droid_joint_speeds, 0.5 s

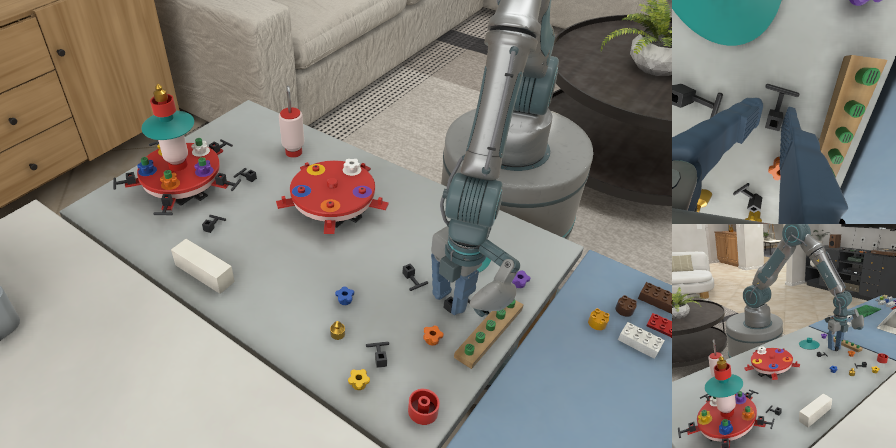R joints -17 29 114 -1 36 30, 520 143 767, 0 0 -100, 21 98 0, 28. Torso joints 35. Base. Camera 1216 465 1640, -56 -49 -67, -64 77 -3

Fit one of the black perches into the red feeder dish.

[0.01, 0.01, 0.00, 0.00, -0.01, 0.01, 1.00, 0.000, 0.000, 0.000, 0.000]
